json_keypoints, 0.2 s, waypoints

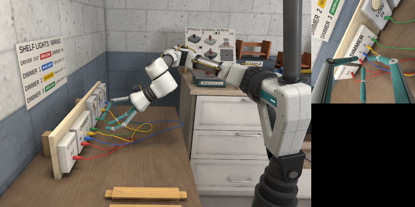R 722 -91 125, 81 1 -59, -59 0 -81, 37, tips 0 -25 199, 22 12 199, -22 12 200. Base. Camera 542 757 529, -2 -94 -35, -100 1 3
{"arm": {"points": [625.3, -91.6, 195.5, 739.0, -90.6, 147.7, 705.6, -90.6, 101.8], "thumb": [0.0, -24.7, 199.2], "index": [21.6, 12.1, 199.4], "middle": [-21.6, 12.4, 199.7]}, "base": [0.0, 0.0, 0.000]}

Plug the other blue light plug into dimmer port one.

{"arm": {"points": [587.1, -92.2, 243.0, 697.0, -91.2, 186.9, 660.1, -91.4, 143.6], "index": [21.5, 12.1, 199.2], "middle": [-21.5, 13.0, 199.2]}, "base": [-0.3, 0.0, 0.000]}
